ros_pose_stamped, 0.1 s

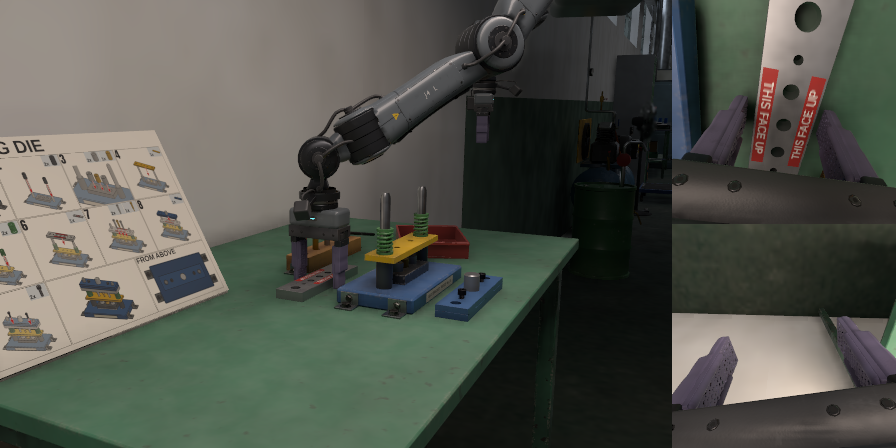R 245 -306 1067, 0 0 -100, 0 100 0, 94. L 463 554 864, 0 0 -100, 98 -20 0, 66. Base. Camera 139 1605 1160, 27 -95 -18, -96 -27 0
right_pose: {position: {x: 0.2449, y: -0.3062, z: 1.0668}, orientation: {x: 0.000, y: -1.000, z: 0.000, w: 0.000}}
right_gripper: {position: 0.0940}
left_pose: {position: {x: 0.4635, y: 0.5536, z: 0.8637}, orientation: {x: -0.775, y: -0.632, z: -0.003, w: 0.001}}
left_gripper: {position: 0.0656}
base: {forward: 0.0000, left: 0.0000, turn_left: 0.000}

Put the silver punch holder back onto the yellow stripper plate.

left_pose: {position: {x: 0.4635, y: 0.5534, z: 0.8638}, orientation: {x: -0.775, y: -0.632, z: -0.002, w: 0.001}}
left_gripper: {position: 0.0290}
base: {forward: 0.0000, left: 0.0001, turn_left: 0.000}
